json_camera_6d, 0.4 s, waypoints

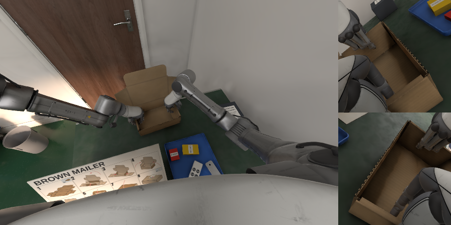R 34 -13 808, 23 46 86, -92 38 4, 7, tips 16 34 133, 17 67 135, 7 47 72, -11 45 64. L -176 60 775, -3 54 84, -94 27 -20, 3, tips 15 -31 134, 19 -52 132, 7 -49 63, -11 -46 60. Base. Head -9 57. Camera 728, 0 -54 -84
{"right": {"position": [0.034, -0.013, 0.808], "rotation": [0.305, 0.801, -0.515, -0.924, 0.380, 0.042], "gripper": 0.007, "thumb": [0.016, 0.034, 0.133], "index": [0.017, 0.067, 0.135], "middle": [0.007, 0.047, 0.072], "ring": [-0.011, 0.045, 0.064]}, "left": {"position": [-0.176, 0.060, 0.775], "rotation": [0.331, 0.800, -0.501, -0.943, 0.266, -0.198], "gripper": 0.003, "thumb": [0.015, -0.031, 0.134], "index": [0.019, -0.052, 0.132], "middle": [0.007, -0.049, 0.063], "ring": [-0.011, -0.046, 0.060]}, "base": [0.000, 0.000, 0.000], "head": [-0.150, 1.001]}

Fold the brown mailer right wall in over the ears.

{"right": {"position": [0.036, -0.014, 0.809], "rotation": [0.303, 0.802, -0.515, -0.924, 0.379, 0.046], "gripper": 0.000, "thumb": [0.016, 0.054, 0.126], "index": [0.022, 0.040, 0.124], "middle": [0.007, 0.048, 0.070], "ring": [-0.011, 0.046, 0.063]}, "left": {"position": [-0.176, 0.065, 0.782], "rotation": [0.332, 0.796, -0.507, -0.943, 0.271, -0.192], "gripper": 0.000, "thumb": [0.017, -0.051, 0.128], "index": [0.020, -0.045, 0.129], "middle": [0.007, -0.049, 0.068], "ring": [-0.011, -0.046, 0.061]}, "base": [0.000, 0.000, 0.000], "head": [-0.152, 1.001]}
